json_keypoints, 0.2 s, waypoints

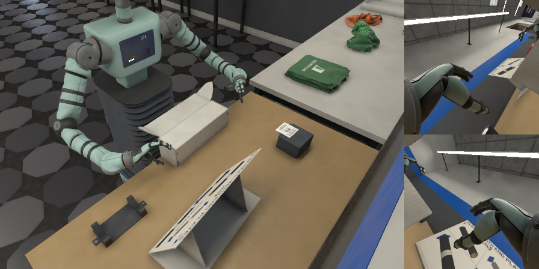R 541 -252 955, 69 61 -39, 14 42 90, 71, tips 13 -3 104, 18 81 106, 4 80 105. L 524 247 954, 72 -57 -39, -16 41 -90, 71, tips 13 3 105, 18 -81 106, 3 -81 105. Base. Camera 1113 -639 1705, -50 52 -69, 73 69 -1
{"right": {"points": [458.3, -325.1, 1002.1, 534.3, -270.9, 914.1, 546.9, -232.6, 995.3], "thumb": [12.7, -2.7, 104.3], "index": [17.9, 80.7, 105.6], "middle": [3.8, 80.3, 105.2]}, "left": {"points": [437.0, 315.7, 1001.3, 516.5, 266.3, 913.4, 531.2, 228.6, 995.3], "thumb": [12.8, 2.7, 104.8], "index": [17.7, -81.4, 105.6], "middle": [3.2, -81.2, 105.2]}, "base": [0.0, 0.0, 0.000]}

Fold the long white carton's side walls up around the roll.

{"right": {"points": [447.4, -324.5, 993.9, 528.6, -271.3, 913.4, 535.8, -235.3, 981.9], "thumb": [12.7, 6.8, 104.3], "index": [17.9, 73.2, 105.6], "middle": [3.8, 71.8, 105.2]}, "left": {"points": [425.9, 314.0, 992.9, 510.6, 266.7, 911.4, 520.1, 229.8, 983.3], "thumb": [12.8, -4.3, 104.8], "index": [17.8, -74.4, 105.6], "middle": [3.2, -72.7, 105.2]}}
